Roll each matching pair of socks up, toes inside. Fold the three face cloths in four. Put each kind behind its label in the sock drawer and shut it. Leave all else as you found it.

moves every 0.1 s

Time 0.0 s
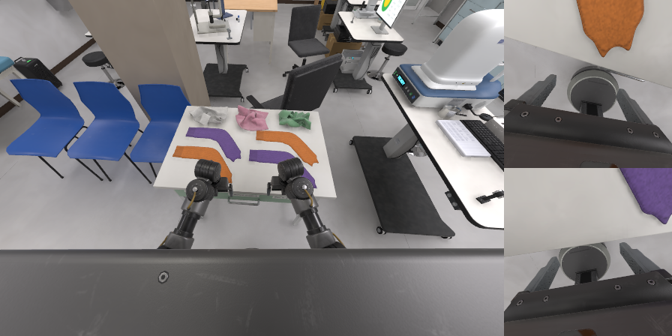C558 R537684331500600500600500502110e562643259 L464683329500600500600500502110e443644255

hold
B504500499
B514500497
B528500495
B542500492
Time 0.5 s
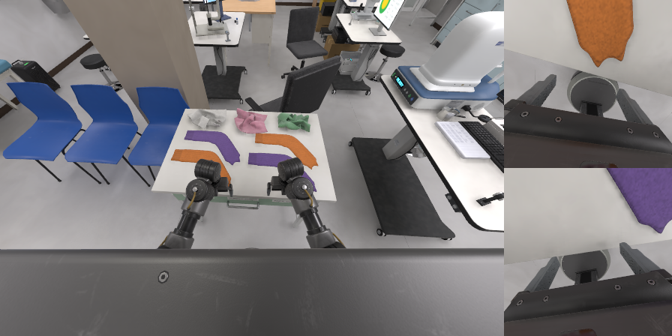C557 R537683332500600501600500502110e562643259 L464683329500600500600500502110e443644255

B552500490
B560499488
B562499487
B561499488
B556500491
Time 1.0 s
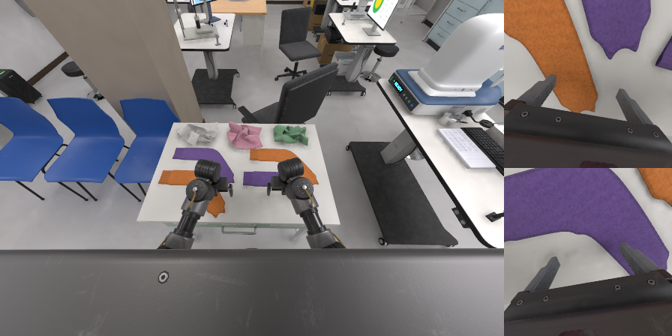C558 R537684331500600500600500502110e562643258 L464683328500600500600500502110e443644254

B549500492
B537500492
B524500494
hold
hold
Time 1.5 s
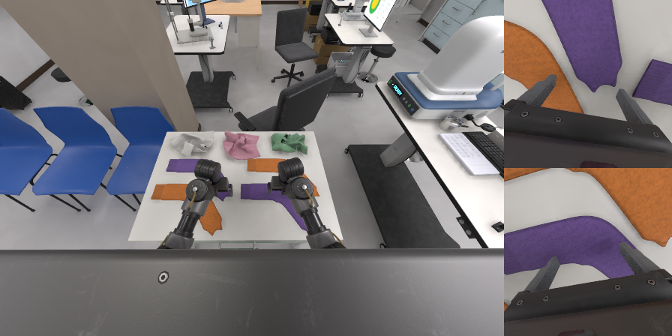C558 R537684331500600500600500502110e562643258 L464683328500600499600500502110e443644254

hold
hold
hold
hold
hold
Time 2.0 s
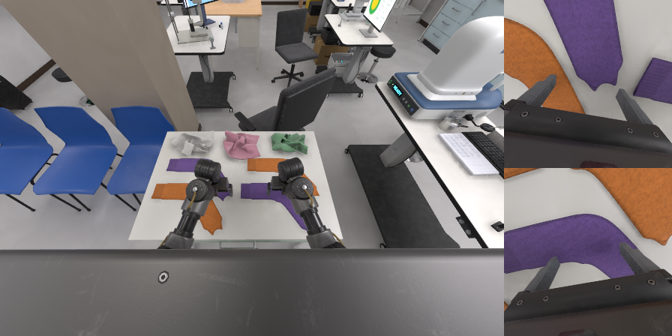C558 R537684331500600500600500502110e562643258 L464683328500600500600500502110e443644255

hold
R504497498502497500500 L506497506501500500497
R508494498504494500500 L513494514502500500491
R514491497507490501500 L522490523503500500500
R516489497508489501500 L526489526503500500500
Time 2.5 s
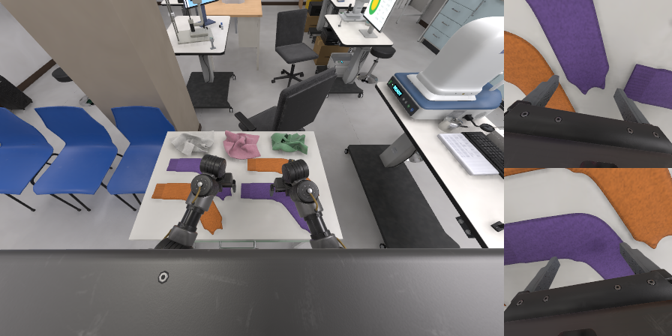C558 R540681330499600505600500509110e564644255 L468681333500600502600500502101e445643260

R512492497506492500500e498502484 L519491519
Re491501492 L508496508
R500499500501499500500 L501499502501499500494
R504496498503495500500 L508497510502499500500
R512492497507490501500e492501484 L519494521503500500494
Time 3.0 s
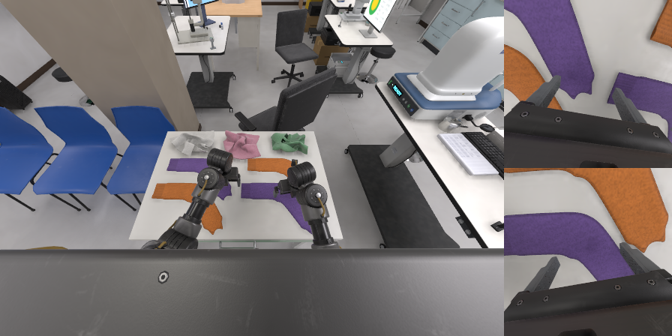C558 R544678329498599513598499520110e563644251 L475678341500600505600500503089e447641266

R516489496509487501500e488500478 L527492528504500500500
R516488497510486501500 L528492528504500500494
R514488497510486501500 L525494527504499500500
R512489497510486500500 L523496525504499499500
R508492498507490500500e496500486 L515497518504500499500
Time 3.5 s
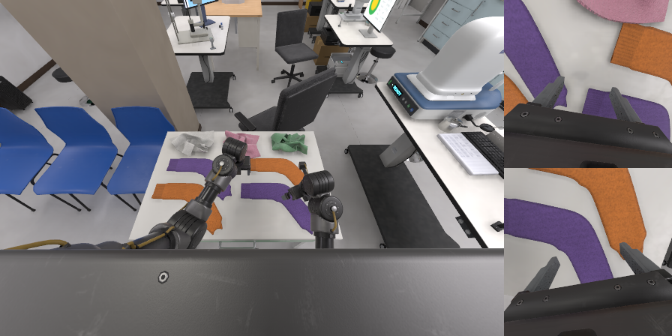C558 R551673328491596528590496543110e554644240 L488676354500599511600500504083e453635279

Re514502493
Re523503497 L502500501
Re524503500 L501500499500500500500
Re524502501
R500499500501499500500e518501500 L501500502500500500495
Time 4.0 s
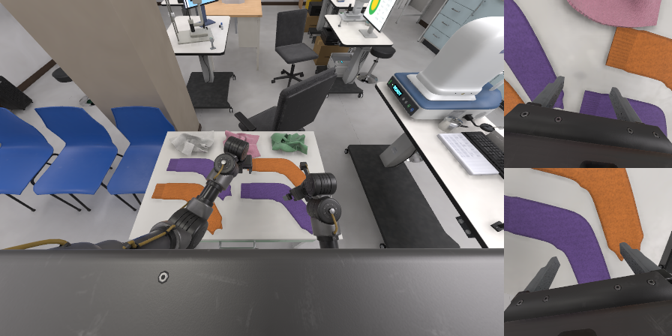C558 R552672328490595529590495544110e563645239 L488675355500599513600500503083e454634280

R504495500504494501500e496500493 L508500510501500500500
R507493499507490501500e480499489 L514500515
Re488499492 L511499512501500500500
R502498500502497500500e509501498
Re521502503 L501499501
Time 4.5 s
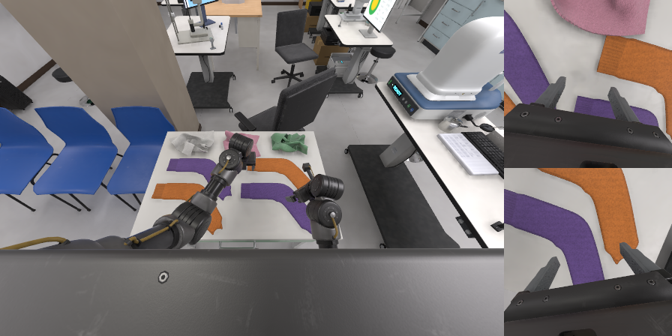C558 R553670328486593534585493552110e561645236 L492676360500599514600500503078e456632284

Re522501504 L501500500501500500496
R502497500503496501500 L506501505
R505493499506491501500e470498495 L512503512
R504494498506491501500e467497496 L512502513
R503497499e486499499 L505501507
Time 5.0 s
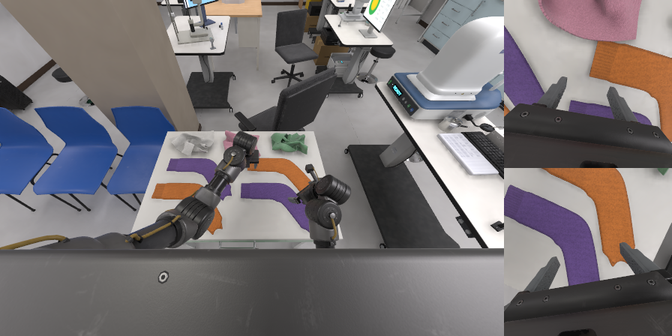C558 R555669328481590538580491560110e557645236 L496676363499599514600500503074e459629287

Re497499500
R501500500500500500500e506501501 L501500500
Re515502503
Re521503504
Re524502505
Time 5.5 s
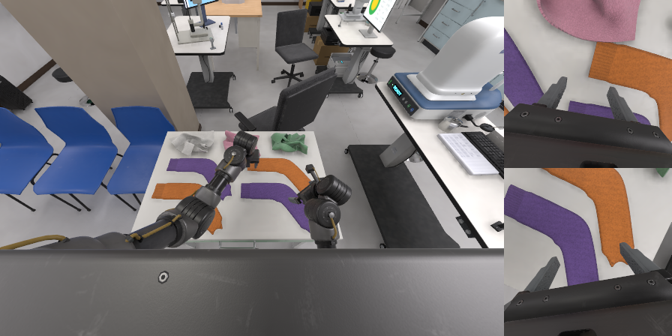C558 R555668328481590539579491560110e560645237 L496676364500599514600500503074e459629288

R501499500501499500500e516501506 L501500502500500500496
R503496499504494501500e490499504 L507503507
R504493499506490502500e471498504 L512505512
R502495499505492501500e475498503 L509504510e505490513
L503502505e499494509
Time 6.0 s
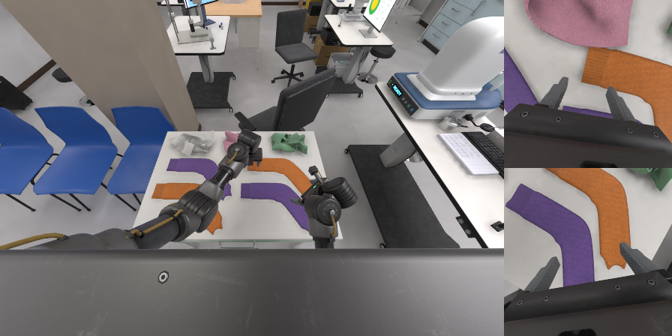C558 R556667327475587542573488567110e556644238 L499678367499599514600500503070e462626291

R501500500 Le497498505
Re508501502
Re514502503
R500500500500499500500e516502505 L500499500500500500496
R502498500503495501500e500501506 L504503505
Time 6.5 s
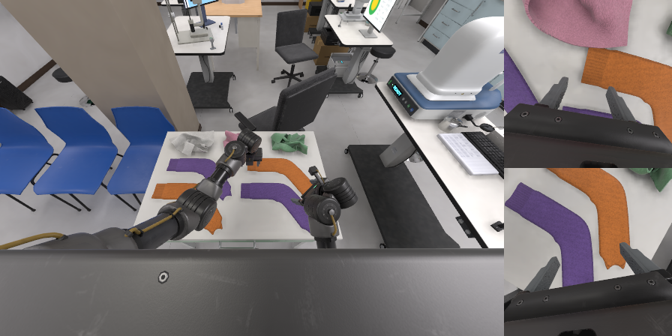C558 R556667328476587542573488567110e560645239 L499678367499599515600500503070e461625292

R503494500506490502500 L510508511500500500492
R504492499508487502500 L514511515
R503492499509486502500e487497512 L514513515
R502495500507490502500e498499509 L510509511
R502498500503495501500e502500505 Le500490511
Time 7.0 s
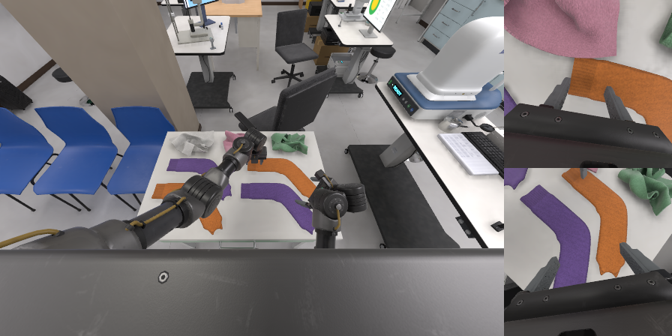C558 R558663327464580547560481578110e554644244 L505683373499599514600500503062e466617299

Le494494509
L498500500500500500497e493494509
R499499500501498500500 L501503501499500499497e498492509
R500498500503495500500e504501503 L503506504e502489511
R501497501 L504505504500500500500e504489508
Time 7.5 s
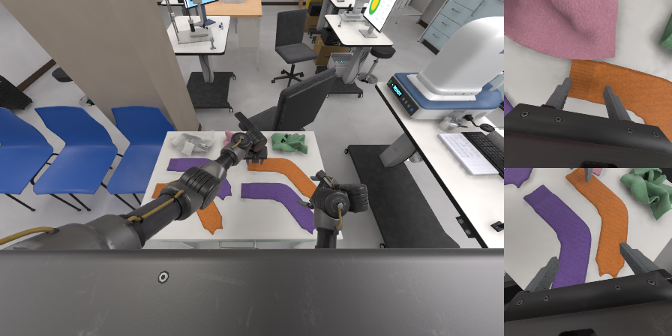C558 R558663327461579547556479580110e554644245 L506684375500599514600500503059e465613304

R501499500502498500500 Le502494504
hold
R499500499
hold
hold
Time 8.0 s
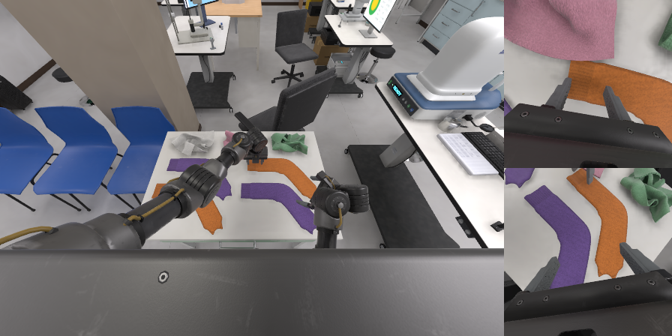C558 R558663327461579548555478581110e554644245 L506685375500599514600500503059e465612305

hold
hold
hold
L500501500
L500503500
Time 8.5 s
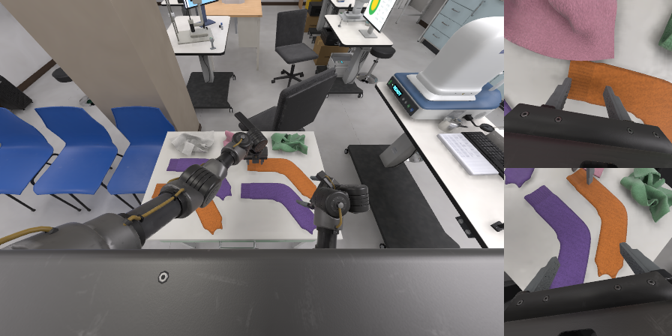C558 R558663327461579548555478581110e554644245 L506685375499599514600500503059e465612306

L500504500
L500504500
L500504500
L500505500
L500505500
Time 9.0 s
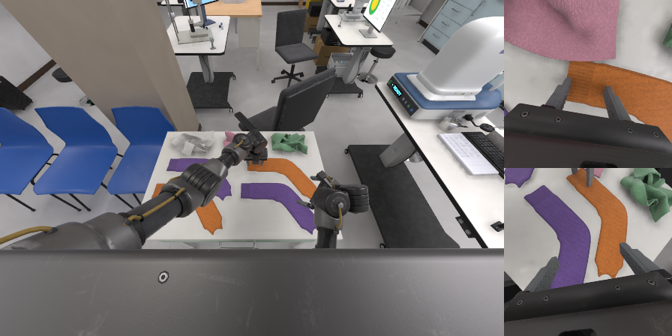C558 R558663327461579548555478581110e554644245 L506687375499599514600500503059e466611306

L500505501
L500505500
L500504500
L499505500
L500500500
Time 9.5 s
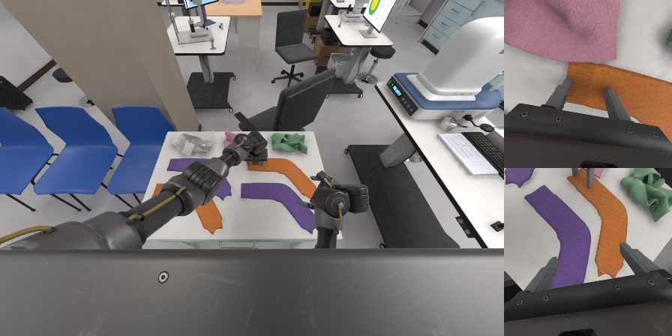C558 R558663327461579548555478581110e554644246 L506689376499599514600500503059e467610307

hold
hold
hold
hold
hold
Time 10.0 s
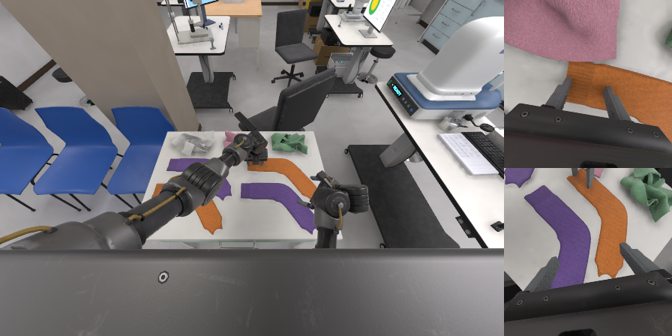C558 R558663327461579548555478581110e554644245 L506688375499599514600500503059e466610306

hold
L499502501
hold
L500502500
L500502500500500500493
hold
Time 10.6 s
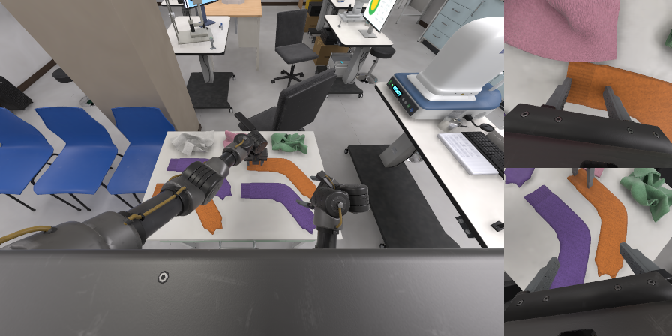C558 R558663327461579548555478581110e554644245 L506689375499599514600500503059e466610307

L500503500
hold
hold
L499502500
L499502500500500500492
hold
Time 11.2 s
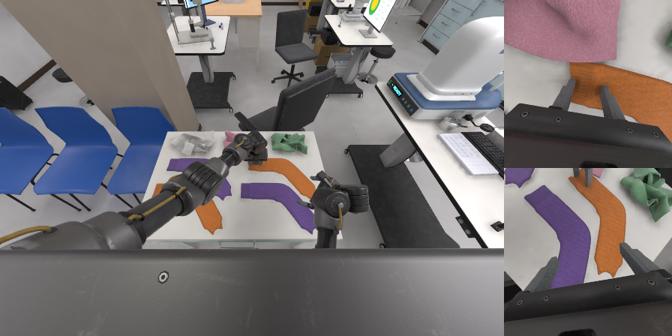C558 R558663327461579548555478581110e554644245 L506689375499599514600500503044e466610307

L500503500
hold
hold
hold
L500502499
hold
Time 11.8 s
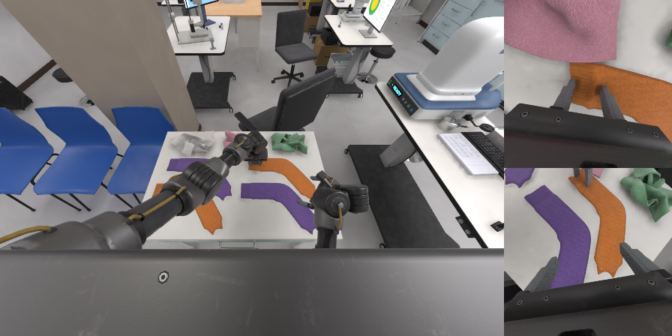C558 R558663327461579548555478581110e554644245 L506689375499599514600500503044e467610307

L500503500
hold
hold
hold
L500502500
hold
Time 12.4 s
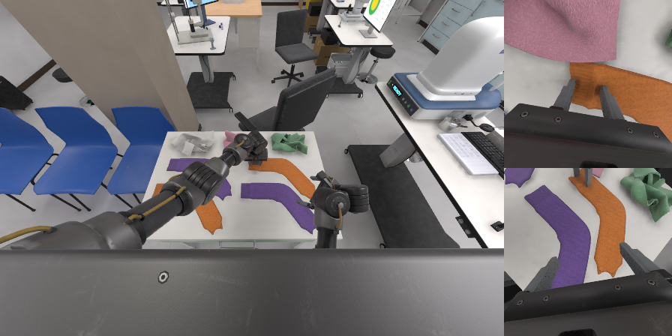C558 R558663327461579548555478581110e554644245 L506689375499599514600500503044e467610307

hold
L500503500
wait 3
L500502499
hold
L500503500
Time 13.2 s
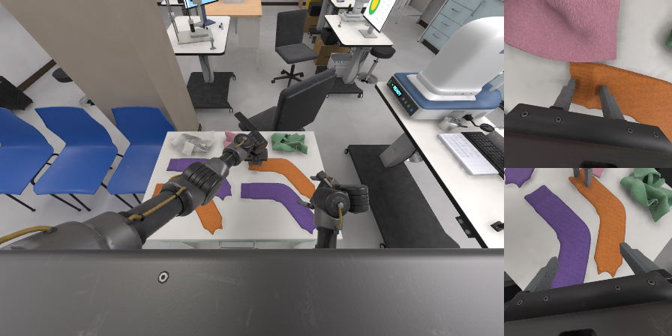C558 R558663327461579548555478581110e554644245 L506689375499599514600500503044e466610307

hold
hold
hold
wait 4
L499502500
hold
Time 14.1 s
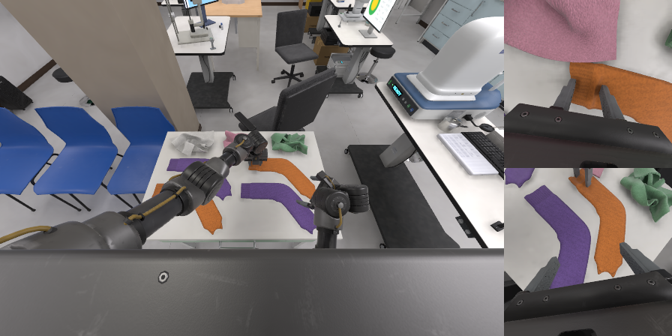C558 R558663327461579548555478581110e554644245 L506689376499599514600500503044e467610307

L500503500
hold
hold
hold
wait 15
L499502500500500500492
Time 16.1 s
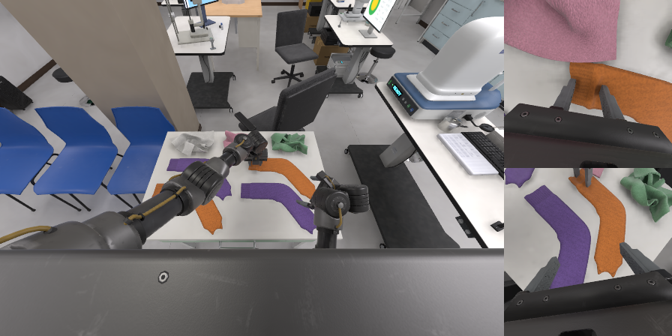C558 R558663327461579548555478581110e554644245 L506689376499599514600500503044e467610307

hold
L500503500
hold
hold
hold
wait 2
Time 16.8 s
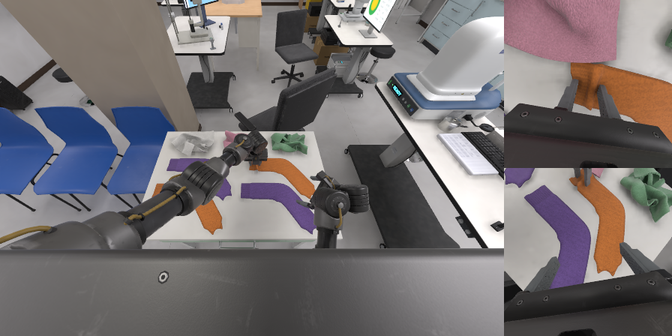C558 R558663327461579548555478581110e554644245 L506689376499599515600500503036e467610307

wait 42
L500503499500500499492
hold
L499503499499500500492
hold
hold
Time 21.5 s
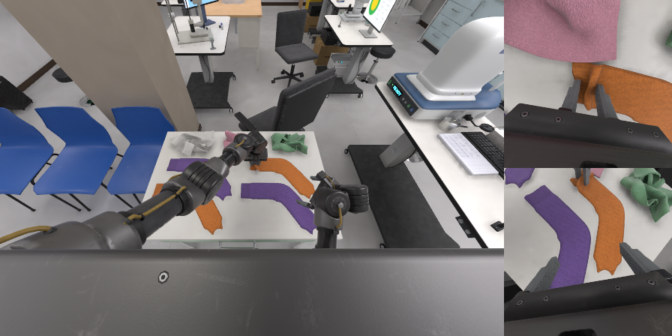C558 R558663327461579548555478581110e554644245 L506689375499599514600500503028e467610307

hold
hold
hold
hold
hold
hold
hold
hold
hold
hold
hold
hold
hold
hold
L500503500
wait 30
L499502500500500500491
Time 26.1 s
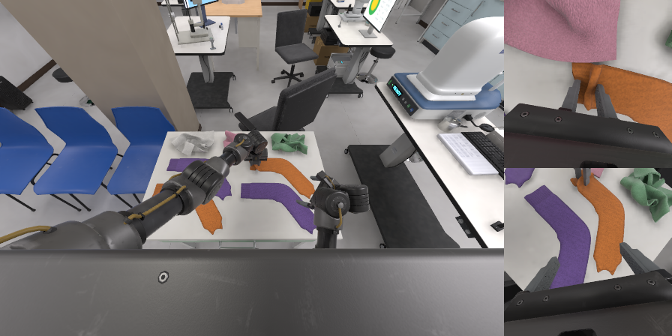C558 R558663327461579548555478581110e554644245 L506689376499599514600500503028e467609307

hold
L500503500
hold
L500503499
hold
L500503499500500500492
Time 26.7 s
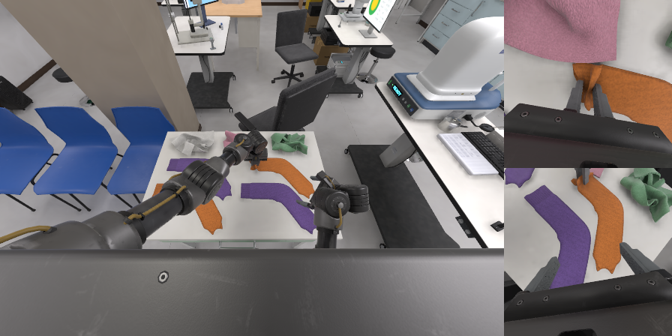C558 R558663327461579548555478581110e554644245 L506689376499599514600500503020e467609307

hold
hold
hold
L499503499500500500495
hold
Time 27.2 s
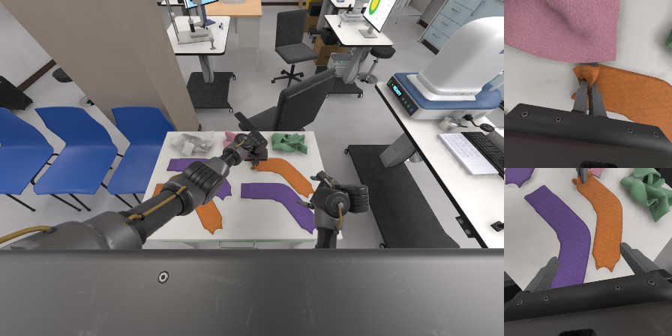C558 R558663327461579548555478581110e554644245 L506689376499599514600500503006e467610307

hold
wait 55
L500497500
L501493499
L503485499
L504479497
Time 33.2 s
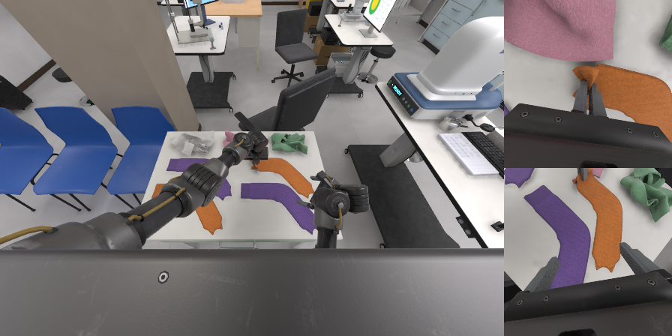C558 R558663327461579548555478581110e554644245 L507685375499599514600500503005e466611306

L504475497
L504475498
L503479499
L503485499
L501493499
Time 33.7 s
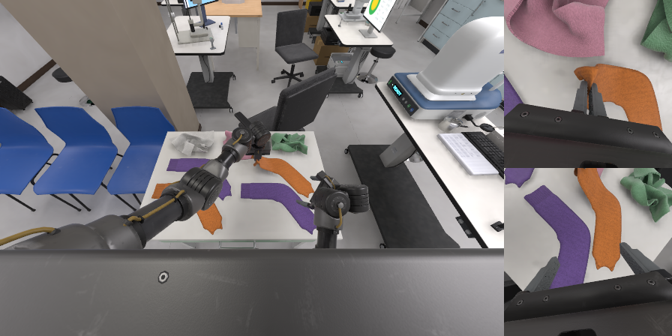C558 R558663327461579548555478581110e554644245 L508675374499599514600500503005e466613304

hold
hold
hold
L504495502503500498500
L508489503506500495500
L512481505509500492500
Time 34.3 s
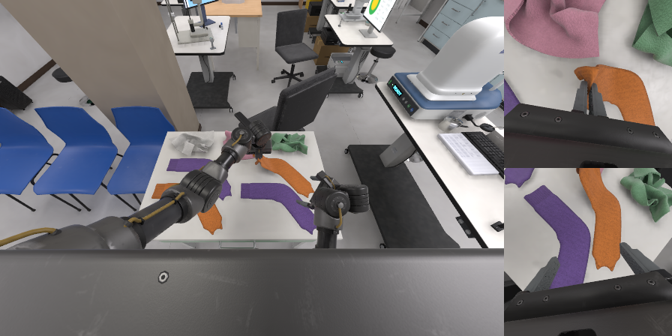C558 R558663327461579548555478581110e554644245 L510672375503598519600496503005e465615303

L514475506512499490500
L515471506513499489500
L514471506514500489500
L513470506514500489500
L511471505514500488500
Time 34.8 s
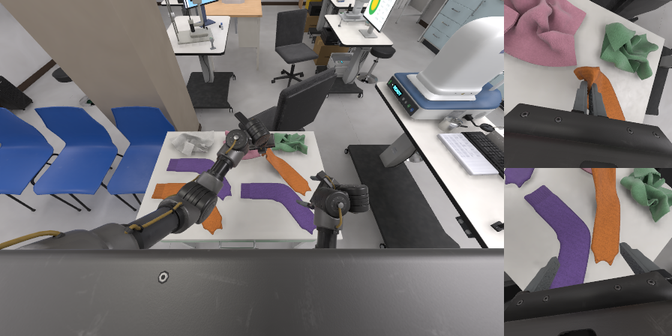C558 R558663327461579548555478581110e554644245 L517657378520589541597478501005e461622296

L508469504513499488500
L504470503511497488500
L504468502508495486500e493509490
L503468502506494485500
L502467501506494484500
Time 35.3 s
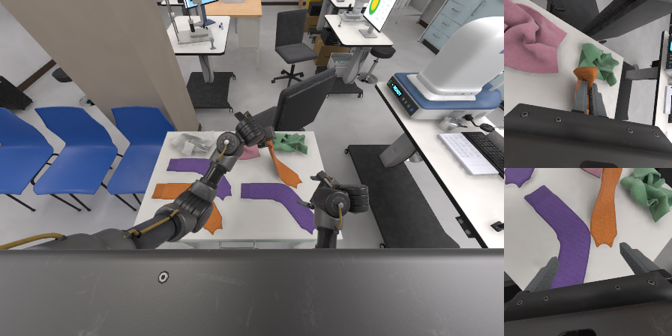C558 R558663327461579548555478581110e554644245 L519642380535575556590456503005e458627291

L502467500506494484500
L501466500506494485500
L502465500506494484500e499505493
L501466500505493484500e494504496
L501467500505493485500e494504496
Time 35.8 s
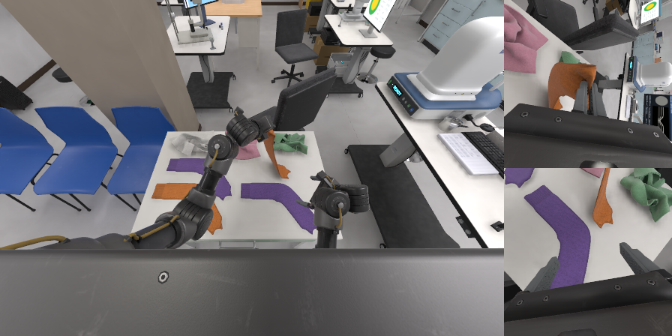C558 R558663327461579548555478581110e554644245 L520626380546559567576435506005e458630287

L501468499506494485500e497504494
L501469498506494484500e498505492
L501470498506494484500
L500471498505493484500
L495473497503494485500e495504494
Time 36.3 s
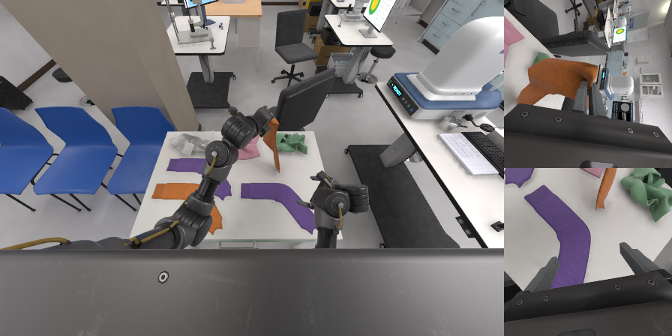C558 R558663327461579548555478581110e554644245 L520611379551540577556417506005e457632283

L488475495501494485500e491504496
L478477492500495485500e491506491
L469477489499495484500e496508486
L460478487499495484500e494509485
L453479485499495484500e485508489
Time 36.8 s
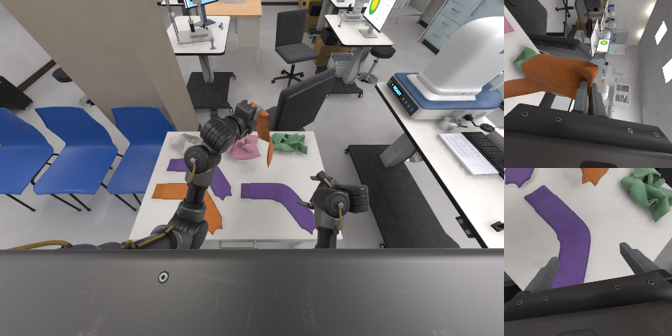C558 R558663327461579548555478581110e554644245 L506598374552524582528405510005e454635278

L448480484499495485500e471507495
L446482484499495485500e458505499
L453486486499496488500
L465490490500497491500
L481493494500499495500
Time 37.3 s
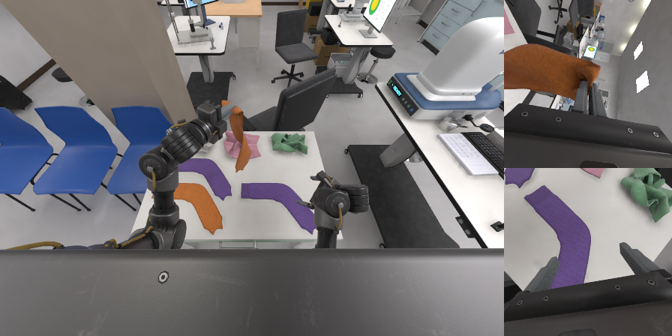C558 R559663327461579548555478581110e554644245 L485591367550514586507401512005e438637276

hold
L500499500
hold
hold
hold
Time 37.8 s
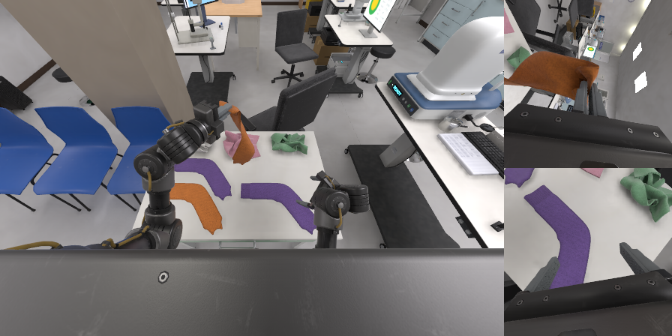C558 R558663327461579548555478581110e554644245 L484591366550514585507401512005e434637276

hold
hold
hold
hold
hold
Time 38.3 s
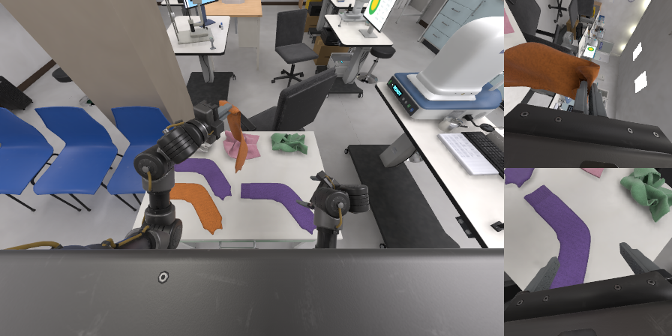C558 R558663327461579548555478581110e554644245 L484591366550514585507401512005e434637276

hold
hold
hold
hold
hold
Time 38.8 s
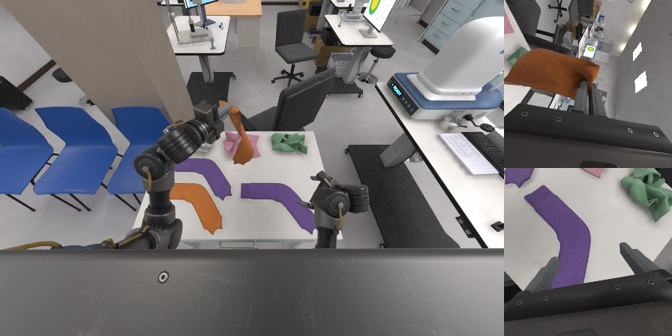C558 R558663327461579548555478581110e554644245 L484591366550514585507401512005e434637276

hold
hold
hold
hold
hold
